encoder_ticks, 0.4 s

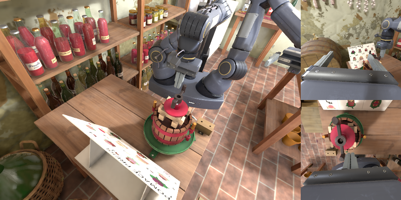R joints -89 63 -102 94 42 95 -2, 367 -38 1057, 0 -1 -100, -18 -98 1, 1. L joints 38 -29 -9 124 71 76 63, 331 279 1200, 82 -57 -7, -57 -81 -14, 110. Torso joints 456. Base. Camera 850 -16 1439, -67 -18 -72, -33 94 7
1031,2770,883,3121,2525,3128,2023,1,2475,1713,1944,3463,2858,2914,2765,110,456,0,0,2048

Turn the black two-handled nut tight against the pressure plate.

1019,2791,912,3084,2550,3147,2082,0,2475,1713,1943,3463,2858,2914,2765,110,456,0,0,2048
